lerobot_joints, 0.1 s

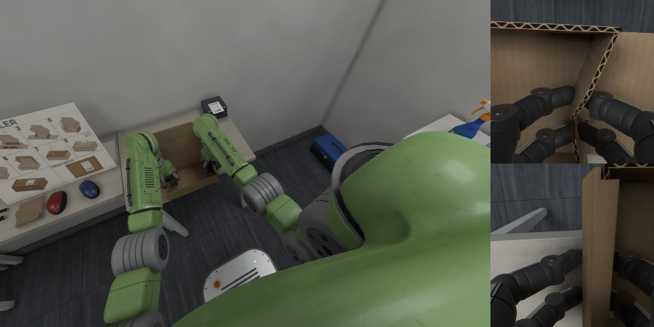R joints -10 1 64 37 46 -127 -33, 553 -112 796, 1 1 -100, 3 100 1, 9, tips 18 0 144, 18 26 145, -18 25 145, -18 3 145. L joints -12 3 61 41 130 133 52, 551 98 809, 1 1 -100, 2 100 1, 0, tips 18 9 147, 18 -4 144, -18 -2 143, -18 11 146. Torso joints 637. Base. Camera 95 -33 1472, 49 -26 -83, -46 -89 0
{"right_j1.pos": -9.9, "right_j2.pos": 1.0, "right_j3.pos": 64.3, "right_j4.pos": 37.1, "right_j5.pos": 45.7, "right_j6.pos": -127.1, "right_j7.pos": -33.1, "right_grip.pos": 8, "right_thumb_x.pos": 18.1, "right_thumb_y.pos": 0.3, "right_thumb_z.pos": 143.6, "right_index_x.pos": 18.4, "right_index_y.pos": 25.8, "right_index_z.pos": 144.7, "right_middle_x.pos": -18.4, "right_middle_y.pos": 25.2, "right_middle_z.pos": 145.0, "right_ring_x.pos": -18.4, "right_ring_y.pos": 3.1, "right_ring_z.pos": 144.8, "left_j1.pos": -12.3, "left_j2.pos": 2.9, "left_j3.pos": 61.3, "left_j4.pos": 41.2, "left_j5.pos": 130.5, "left_j6.pos": 132.9, "left_j7.pos": 52.2, "left_grip.pos": 0, "left_thumb_x.pos": 17.8, "left_thumb_y.pos": 9.1, "left_thumb_z.pos": 147.1, "left_index_x.pos": 18.4, "left_index_y.pos": -4.3, "left_index_z.pos": 143.6, "left_middle_x.pos": -18.4, "left_middle_y.pos": -2.4, "left_middle_z.pos": 142.7, "left_ring_x.pos": -18.4, "left_ring_y.pos": 11.0, "left_ring_z.pos": 146.4, "t1.pos": 637.1, "forward.pos": 0.0, "left.pos": 0.0, "turn_left.pos": 0.0}

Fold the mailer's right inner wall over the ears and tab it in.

{"right_j1.pos": -9.9, "right_j2.pos": 1.6, "right_j3.pos": 62.6, "right_j4.pos": 37.0, "right_j5.pos": 44.7, "right_j6.pos": -125.7, "right_j7.pos": -34.0, "right_grip.pos": 0, "right_thumb_x.pos": 18.1, "right_thumb_y.pos": 9.6, "right_thumb_z.pos": 138.4, "right_index_x.pos": 18.4, "right_index_y.pos": 11.2, "right_index_z.pos": 140.7, "right_middle_x.pos": -18.4, "right_middle_y.pos": 9.7, "right_middle_z.pos": 140.0, "right_ring_x.pos": -18.4, "right_ring_y.pos": 20.6, "right_ring_z.pos": 133.3, "left_j1.pos": -12.1, "left_j2.pos": 3.3, "left_j3.pos": 61.1, "left_j4.pos": 41.0, "left_j5.pos": 130.8, "left_j6.pos": 132.9, "left_j7.pos": 52.1, "left_grip.pos": 0, "left_thumb_x.pos": 18.1, "left_thumb_y.pos": 9.9, "left_thumb_z.pos": 146.9, "left_index_x.pos": 18.4, "left_index_y.pos": -5.3, "left_index_z.pos": 143.6, "left_middle_x.pos": -18.4, "left_middle_y.pos": -3.3, "left_middle_z.pos": 142.7, "left_ring_x.pos": -18.4, "left_ring_y.pos": 11.0, "left_ring_z.pos": 146.4, "t1.pos": 636.7, "forward.pos": 0.0, "left.pos": 0.0, "turn_left.pos": 0.0}
